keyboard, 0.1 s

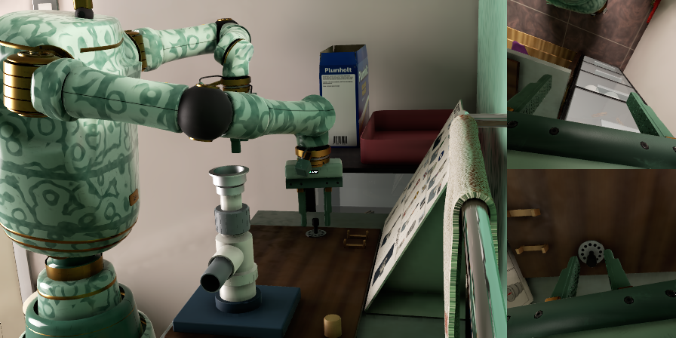R 96 469 1320, 0 100 0, -100 0 8, 36. L -54 360 1588, 0 100 0, 14 0 99, 110. Base. Camera 514, -2 26 97, 100 6 0

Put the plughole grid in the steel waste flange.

R> x28
